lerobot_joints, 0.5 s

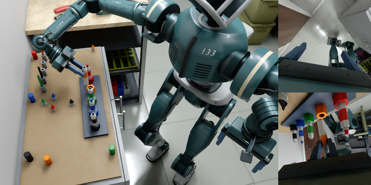R joints 85 76 -102 80 -35 101 60, 354 -365 152, -39 77 -51, -88 -48 -6, 22. L joints -2 110 23 130 -62 92 -135, 298 320 277, 0 0 -100, 0 -100 0, 110. Torso joints 377. Base. Camera 751 322 939, -48 -43 -77, -70 71 4
{"right_j1.pos": 85.5, "right_j2.pos": 75.7, "right_j3.pos": -101.6, "right_j4.pos": 79.6, "right_j5.pos": -34.5, "right_j6.pos": 100.5, "right_j7.pos": 60.4, "right_grip.pos": 20, "left_j1.pos": -2.2, "left_j2.pos": 110.0, "left_j3.pos": 22.9, "left_j4.pos": 129.7, "left_j5.pos": -61.7, "left_j6.pos": 92.0, "left_j7.pos": -135.3, "left_grip.pos": 100, "t1.pos": 376.9, "forward.pos": 0.0, "left.pos": 0.0, "turn_left.pos": 0.0}

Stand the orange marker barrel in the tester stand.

{"right_j1.pos": 83.9, "right_j2.pos": 76.1, "right_j3.pos": -102.5, "right_j4.pos": 82.4, "right_j5.pos": -34.1, "right_j6.pos": 97.5, "right_j7.pos": 63.8, "right_grip.pos": 0, "left_j1.pos": -2.2, "left_j2.pos": 110.0, "left_j3.pos": 22.9, "left_j4.pos": 129.7, "left_j5.pos": -61.7, "left_j6.pos": 92.0, "left_j7.pos": -135.3, "left_grip.pos": 100, "t1.pos": 376.9, "forward.pos": -0.1, "left.pos": -0.1, "turn_left.pos": 0.0}
